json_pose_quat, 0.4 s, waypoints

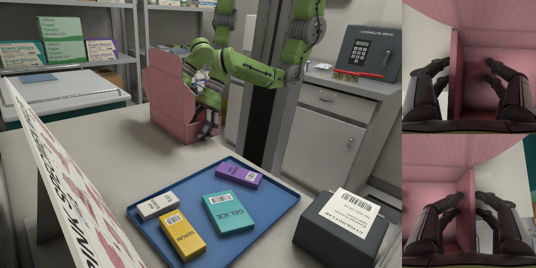R 486 -58 929, 57 -11 -82, -3 -99 12, 19, tips 18 -17 147, 18 18 147, -18 19 147, -18 -27 147. L 499 145 908, 48 2 -88, -1 -100 -3, 60, tips 18 38 146, 18 -38 146, -18 -38 147, -18 38 146. Base. Camera 968 709 1279, -59 -67 -46, -77 64 5
{"right": {"position": [0.486, -0.058, 0.929], "rotation": [0.061, 0.953, 0.005, 0.298], "gripper": 0.019, "thumb": [0.018, -0.017, 0.147], "index": [0.018, 0.018, 0.147], "middle": [-0.018, 0.019, 0.147], "ring": [-0.018, -0.027, 0.147]}, "left": {"position": [0.499, 0.145, 0.908], "rotation": [0.012, -0.969, 0.007, -0.245], "gripper": 0.060, "thumb": [0.018, 0.038, 0.146], "index": [0.018, -0.038, 0.146], "middle": [-0.018, -0.038, 0.147], "ring": [-0.018, 0.038, 0.146]}, "base": [0.000, 0.000, 0.000]}

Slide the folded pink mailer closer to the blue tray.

{"right": {"position": [0.487, -0.058, 0.928], "rotation": [0.062, 0.953, 0.005, 0.298], "gripper": 0.014, "thumb": [0.018, -0.015, 0.147], "index": [0.018, 0.015, 0.147], "middle": [-0.018, 0.009, 0.147], "ring": [-0.018, -0.026, 0.147]}, "left": {"position": [0.497, 0.145, 0.894], "rotation": [0.026, -0.970, 0.008, -0.242], "ring": [-0.018, 0.056, 0.148]}}
